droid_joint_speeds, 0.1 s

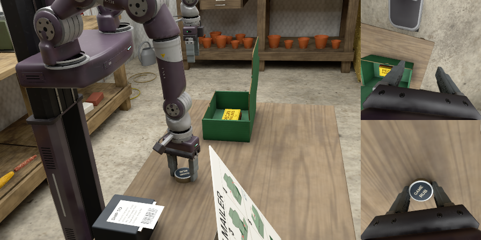R joints 10 54 37 85 -2 5 -82, 399 -250 17, 0 0 -100, -96 27 0, 57. L joints 14 39 -12 143 1 11 -15, 339 257 217, 0 0 -100, 0 100 0, 80. Torso joints 827. Base. Camera 643 -1109 640, -24 86 -45, 97 23 -8

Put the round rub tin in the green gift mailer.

[0.01, -0.37, 0.01, 0.28, 0.02, 0.08, -0.02, 0.41, 0.00, 0.00, 0.00, 0.00, 0.01, -0.01, -0.01, 0.15, 0.003, 0.000, 0.000, 0.00]
